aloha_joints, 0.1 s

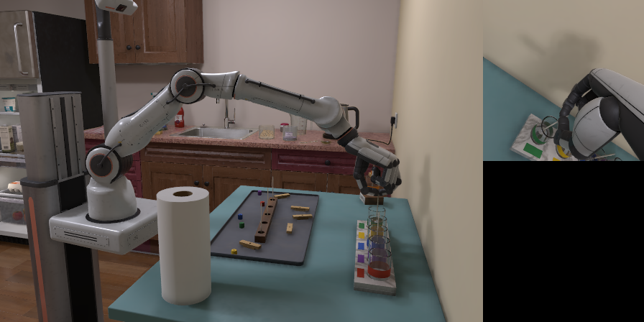R joints -17 42 64 -22 37 9, 858 235 117, 9 1 -100, 99 11 9, 0, tips 25 57 154, 28 75 156, 9 64 89, -14 60 79, -31 59 73. Torso joints 484. Base. Camera 938 -971 486, -39 89 -22, 92 40 0
[-0.293, 0.741, 1.120, -0.392, 0.652, 0.158, 0.00, 0.025, 0.057, 0.154, 0.028, 0.075, 0.156, 0.009, 0.064, 0.089, -0.014, 0.060, 0.079, -0.031, 0.059, 0.073, 0.484, 0.000, 0.000, 0.000]

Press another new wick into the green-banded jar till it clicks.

[-0.290, 0.743, 1.144, -0.389, 0.622, 0.172, 0.00, 0.026, 0.067, 0.149, 0.029, 0.065, 0.151, 0.009, 0.064, 0.089, -0.014, 0.061, 0.079, -0.030, 0.059, 0.073, 0.484, 0.000, 0.000, 0.000]
